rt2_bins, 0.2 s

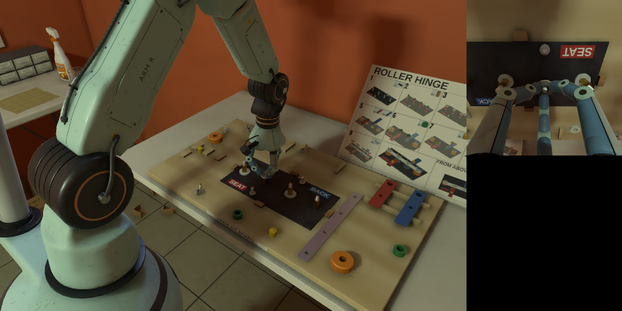R 441 -26 68, 0 -1 -100, 53 85 0, 16, tips 0 -14 146, 16 9 146, -14 8 147. Base. Camera -188 -453 650, 62 54 -57, 64 -77 -4

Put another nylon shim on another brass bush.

0 128 128 125 128 128 128 252 128 128 128 128 128 128 128 128 128 128 128 128
